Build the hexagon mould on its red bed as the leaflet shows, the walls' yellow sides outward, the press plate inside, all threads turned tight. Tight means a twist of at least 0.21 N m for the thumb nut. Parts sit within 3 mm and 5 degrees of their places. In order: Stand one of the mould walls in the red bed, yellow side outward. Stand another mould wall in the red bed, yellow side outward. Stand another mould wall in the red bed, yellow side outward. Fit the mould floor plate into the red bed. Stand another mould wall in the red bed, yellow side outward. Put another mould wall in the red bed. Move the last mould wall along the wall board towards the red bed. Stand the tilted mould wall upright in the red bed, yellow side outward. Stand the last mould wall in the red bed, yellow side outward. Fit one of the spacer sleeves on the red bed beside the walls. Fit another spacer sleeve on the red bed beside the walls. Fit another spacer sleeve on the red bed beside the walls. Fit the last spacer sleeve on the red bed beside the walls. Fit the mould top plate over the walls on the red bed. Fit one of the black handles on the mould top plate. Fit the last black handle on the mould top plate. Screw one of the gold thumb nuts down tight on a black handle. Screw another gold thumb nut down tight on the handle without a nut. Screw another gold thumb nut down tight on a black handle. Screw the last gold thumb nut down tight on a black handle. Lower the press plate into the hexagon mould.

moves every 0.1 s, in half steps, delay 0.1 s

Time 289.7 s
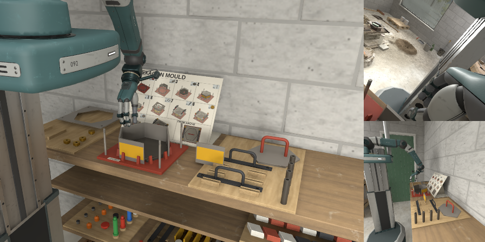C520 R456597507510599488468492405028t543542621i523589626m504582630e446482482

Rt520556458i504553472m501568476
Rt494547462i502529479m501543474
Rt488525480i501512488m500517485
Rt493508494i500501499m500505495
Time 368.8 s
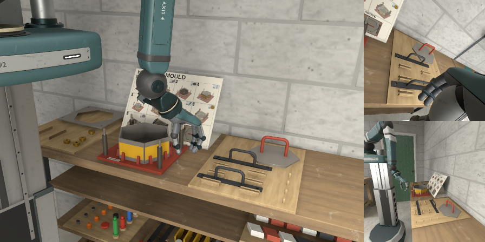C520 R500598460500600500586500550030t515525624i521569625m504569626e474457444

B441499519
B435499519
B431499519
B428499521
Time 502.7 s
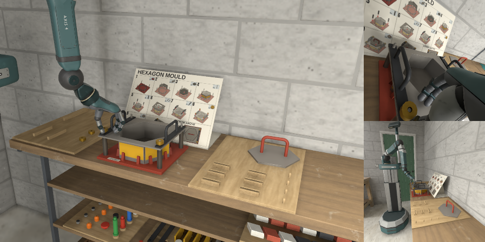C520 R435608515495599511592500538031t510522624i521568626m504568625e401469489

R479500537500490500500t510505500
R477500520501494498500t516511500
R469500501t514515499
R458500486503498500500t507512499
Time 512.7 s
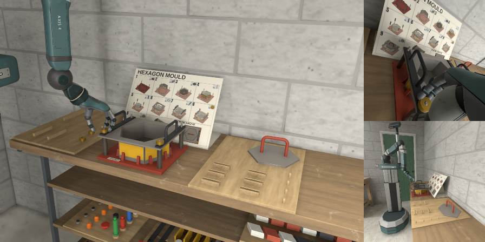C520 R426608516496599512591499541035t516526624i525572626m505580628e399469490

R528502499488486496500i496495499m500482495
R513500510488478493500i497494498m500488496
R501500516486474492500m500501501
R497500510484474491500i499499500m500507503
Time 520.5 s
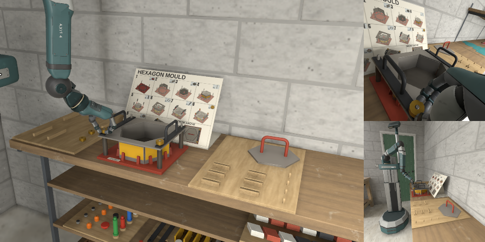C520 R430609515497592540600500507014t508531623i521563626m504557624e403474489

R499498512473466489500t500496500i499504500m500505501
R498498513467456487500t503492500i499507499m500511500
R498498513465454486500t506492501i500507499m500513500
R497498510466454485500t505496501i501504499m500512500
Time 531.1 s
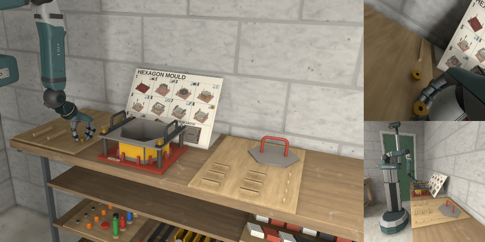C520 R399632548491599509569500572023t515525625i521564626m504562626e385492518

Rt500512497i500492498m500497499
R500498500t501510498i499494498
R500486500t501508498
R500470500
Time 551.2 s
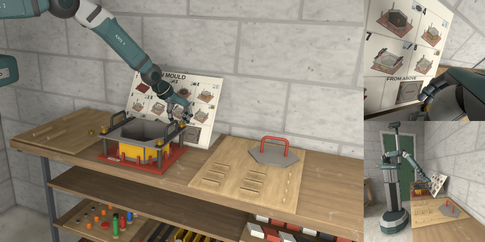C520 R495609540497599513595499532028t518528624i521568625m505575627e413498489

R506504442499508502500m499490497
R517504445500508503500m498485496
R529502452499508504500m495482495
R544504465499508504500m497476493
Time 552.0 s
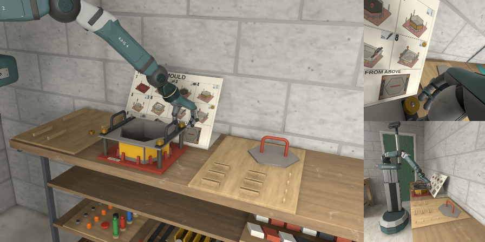C520 R503609533496599512596501526033t518516625i521567625m503561623e416504486

R506498499t496513499m501505502
Rt496514498m500502501
R506498499t495516497
R508498499t496517497
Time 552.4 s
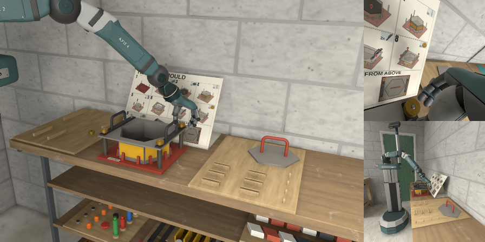C520 R503609534496599513597501526036t517517626i521568625m504568625e416504486

R518498503500498497500t496518496
R525498514498496496500t495519496
R519498532498494496500t495522495
R506498545500492497500t495526495
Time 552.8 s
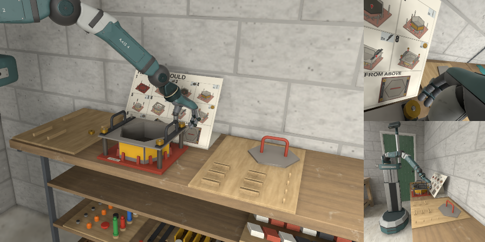C520 R505609535496599512596501528039t517514626i521568625m504568625e416507487

R493496542501492496500t497529494
R483496532501494496500t504531494
R471498515501496498500t510532494
R460498503t514530493
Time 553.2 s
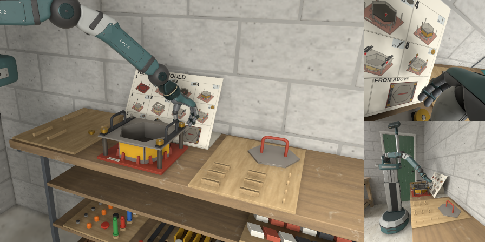C520 R501610540496599511595500532032t502521623i521568625m504568625e414505489

R464496491t514525493
R474498475t508510496
R490500457500504500500t502488504
R505502446499506502500t498480507m499490497
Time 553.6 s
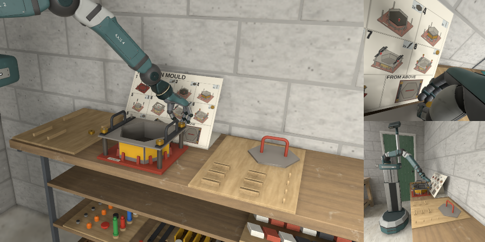C520 R495609539497599512595499533011t518547617i521568625m505579628e413497489

R525502457496504502500t497481506m498484495
R538504476493496500500t498489503m498479494
R534502491487486498500t499495501m499480494
R517500508484476495500i497496499m500491497
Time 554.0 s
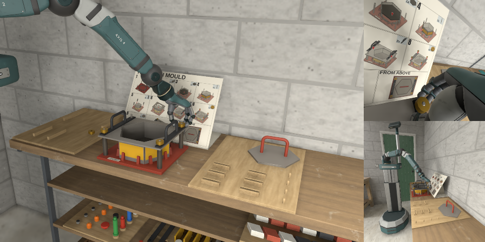C520 R500609535498600509594499534026t516527624i522570626m504566624e415502487

R502498517482472491500i499499500m500503502
R496502512483470490500m500507503
R499500504483472490500
R498500503483472490500m500503501
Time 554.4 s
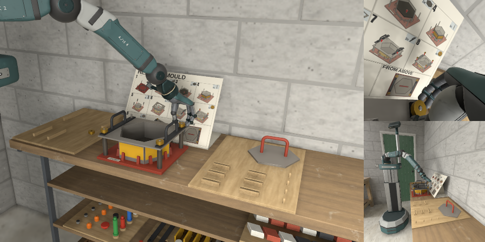C520 R501609536503600496586499552028t515525624i521568626m504566625e414503488

R498500503484472488500
R496500502484474488500
R496502502485474486500
R496502502485476486500t499502500
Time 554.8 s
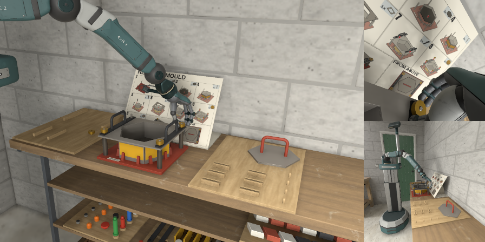C520 R501609537513598486574500567029t516524625i521568626m504568625e414502489

R497502500492484491500
hold
hold
R500502500500500500500i500494500m500495500
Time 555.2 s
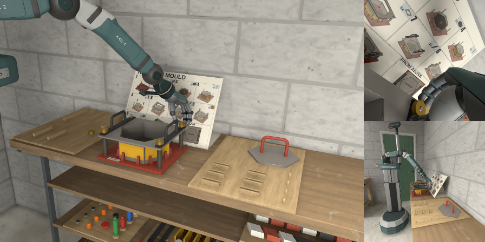C520 R501609537520596482567500574028t516525625i521568626m504568625e413502490

hold
Ri500494500m500495500
Rt500501500i500499500m500495500
Ri500499499m500495500
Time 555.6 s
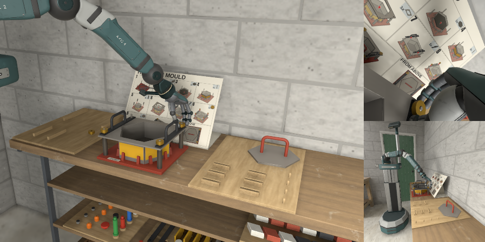C520 R501609537520596482567500574023t515525625i521564626m504562625e413502490

Rm500495500
Rt500509498i500492498m501498499
Rt502525492i499483494m501494496
Rt504537485i499475490m501489494
Rt505540482i499473488m500487493
R500500500502502501500
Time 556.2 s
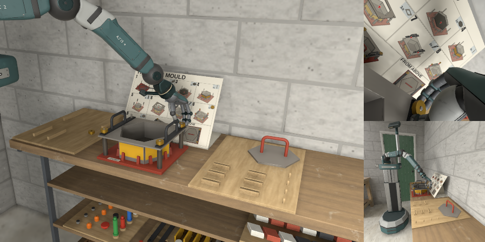C520 R501609537520596482567500574018t514528624i523562625m504560625e413502490

R501500498508514506500m501488494
R502500497516528512500i499473488
R504500495521534516500t509538483
R504500495521536519500
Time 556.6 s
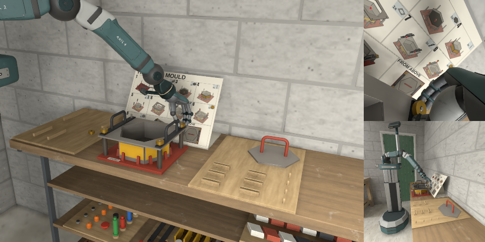C520 R501609537513598488576498565017t511528624i522561625m504560625e414502489

R502502494521538519500
R501502496521536516500t513538483
R500502497513522510500
Rt516538483
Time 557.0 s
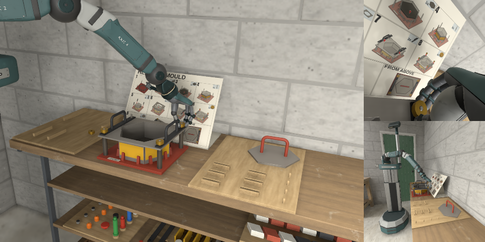C520 R501609537500600501589499545016t507529623i523560625m504559624e414503488

R498502499
Rt517538483
Rt514529490i497480492m500491496
Rt505510498i498493498m500497499
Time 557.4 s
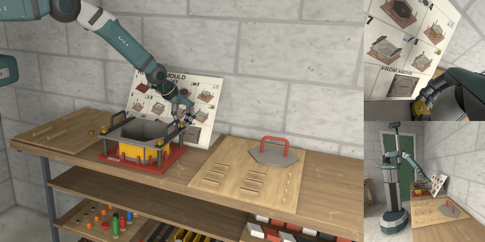C520 R501609536500600501590500544016t508529623i524560625m504559624e414503488

R497502500502502501500t499499500i500501500m500501500
Rt499497500i499503500m500503500
Rt500495500i500504500m501505500
R500502500t504493500i499509499m501510500
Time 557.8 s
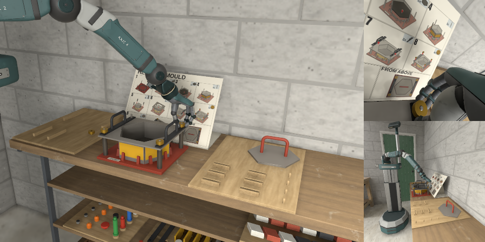C520 R501609537499600502590500543021t507526624i524563626m504562624e414503488

Rt507494500i498508499m501510500
Rt508496501i498505500m500507501
R500500500498496499500t506500501i498501501m499501501
R499498502492486494500t502502501
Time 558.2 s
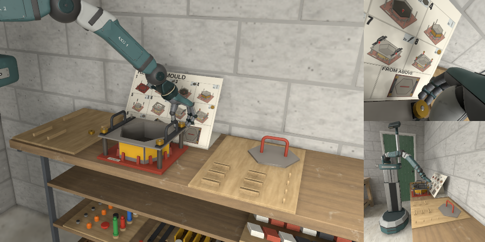C520 R501610537499600502590500543037t515520624i522572625m505572625e414503488

R497498500484472488500t500503500i500499500
R495500504479464484500
R495502504479464484500
R496502505479464484500
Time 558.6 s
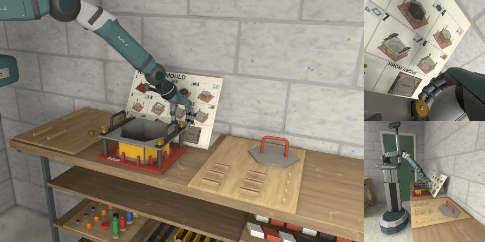C520 R500610537508599491580499560034t517522625i521570626m504571625e414503489

R498500503479466484500t497502500
R499500502487478490500
Rt493503500
Rt492503499
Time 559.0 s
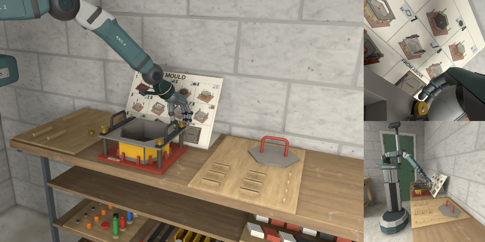C520 R500610537519597482568500574034t521522625i521570626m504571625e413502490

Rt490503499
Rt492507499i500494500m500495500
Rt494506500
Ri500494500m500495500
Rt495507499i500494500m500495500
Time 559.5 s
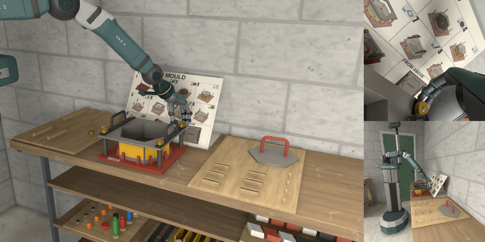C520 R500610537519597482568501574028t521523625i521566626m504566625e413502490

Rt494508499i500499500m500495500
Rt494509499m500499500
Rt494510499
hold
Rt494511498
Rt494512498
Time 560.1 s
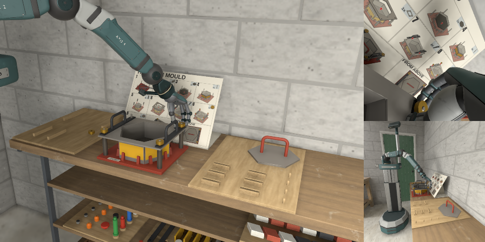C520 R500609537518597482568501574025t522526626i522565626m504565626e413502490

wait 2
Rt493511498
hold
Rt493511498
Rt493512498
hold
Rt493512498
Rt493513498
hold
Rt493513498
Rt493510497i499497499m500498499
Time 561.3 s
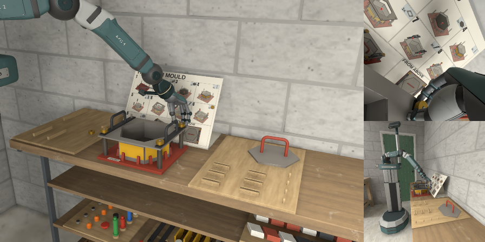C520 R499609537518597482568501574021t522530627i522565626m504565626e413502490

Rt495524492i499488497m501493498
Rt497538483i499479492m501488495
R506502499501502498500t498545476i499473488m501485493
R507500498510514503500t497543477
R509498494520530510500t497542478
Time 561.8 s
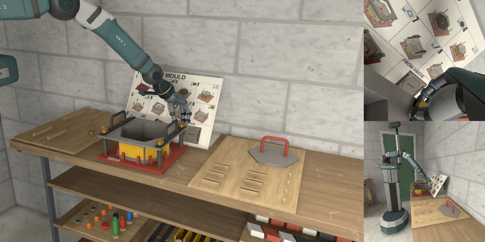C520 R499610537518597483568500573014t523534625i519563625m504564625e413502490

R512498491526540512500m501486494
R511498488528542513500
R511498486528542513500
R511498486528542513500
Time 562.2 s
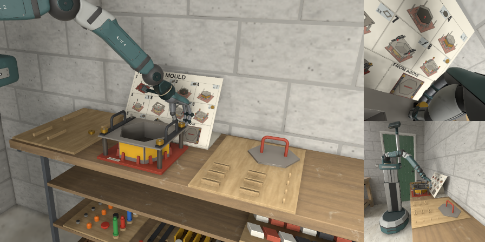C520 R500610538506600497584496553014t521534626i517562625m504563625e414502489

R509498484528542513500
R509498484529542515500
R508498483529542515500
R509500479528540513500
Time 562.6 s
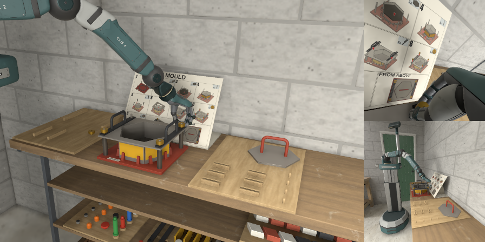C520 R501609538499599515596497528000t526549621i517559624m504562624e415502487

R499500479518526509500t496512492i503481491m500491496
Ri503482492m500493497
R491500488i503481492
R492500491500502503500t495511493m501493497
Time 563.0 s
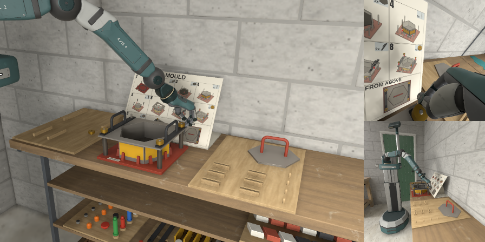C520 R502609536498597525599499513000t526562614i516558623m504556622e415502486

hold
R492502497i504479491
R491502498
Rt494507495i503483494m500496499
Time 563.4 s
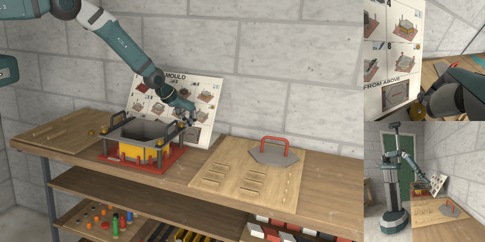C520 R502609536498597526599499512000t526562615i516558623m504555622e415502486

R491502496t493501499i503488497m500499500
Rt492494502i503492499m500501501
Rt492488504i503497500m500503501
Rt492483506i501501501m500505502
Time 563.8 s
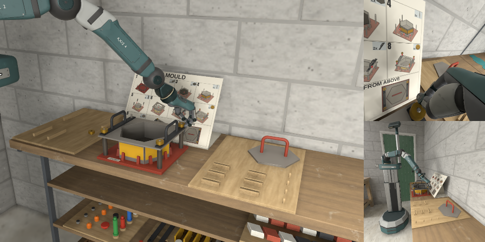C520 R502609536498597526599499512000t526559615i517559625m504556623e415501486

R493504500t492481506i501502501m500505501
Rt491474507i500506501m500508501
R492506501491490498500t491468507i501509501m500509501
R492508501480474493500t492468508i502509501m500508501
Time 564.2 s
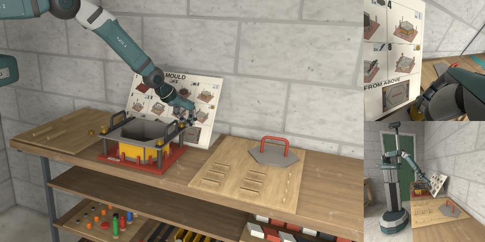C520 R502608536498597526599498513000t524552615i518564627m504564625e415501487

R490510503474464491500t491468507i502506500
R492516501471462488500t490470506i502502499
R491516498471462488500t488468506
R488518496471462488500t487466506
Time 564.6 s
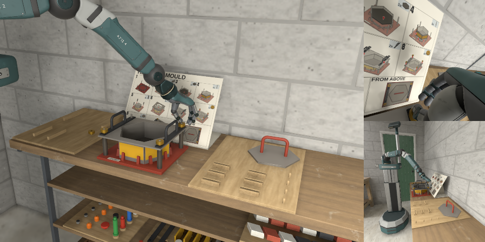C520 R502607537503600509593494537017t522539618i520571626m504570626e414501488

R489520494470462490500t486467506i501499499
R490526497470460490500t487470504
R491530496471460488500
R499506504475462483500t502505500
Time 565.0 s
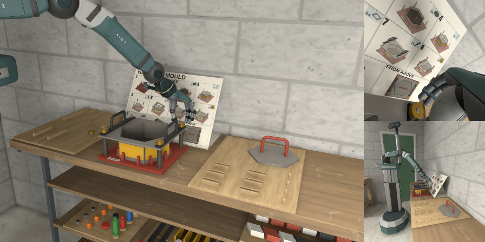C520 R501610536511599490579497562047t508508625i521570625m504570626e414502489

R495498504481472488500t506515500
Rt505519499
R500502503t504516499
R499502502500500500500t502508499
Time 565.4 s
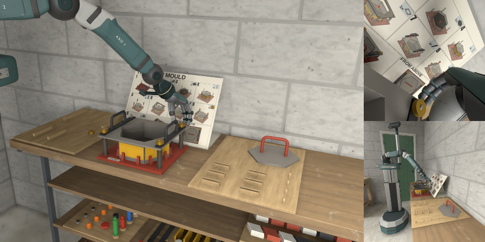C520 R501609536520596482568500574035t514520625i521570625m504570626e414502490

Ri500498500m500497500
Rt501505500i500495500m500494500
hold
Ri500495500m500494500
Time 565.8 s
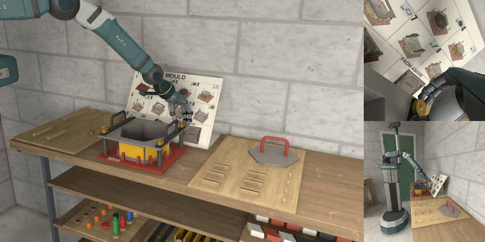C520 R501609536520596482567500574026t514526624i521567625m504566626e413502490

Rt501505500i499500500m500494500
Rt501500500m500494500
Rm500497500
Rt502512497i500491498m500497498
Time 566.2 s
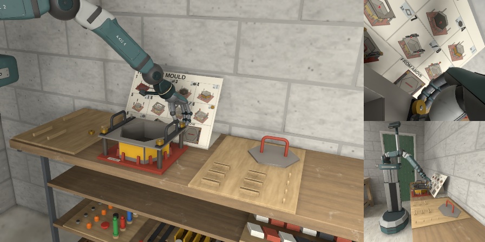C520 R501609537520596482567500574022t514526625i521566625m504560626e413502490

Rt503527491i500482495m501492496
Rt505539482i499475490m501488493
Rt505539482i499475489m501487493
R502502501506510505500i499474489
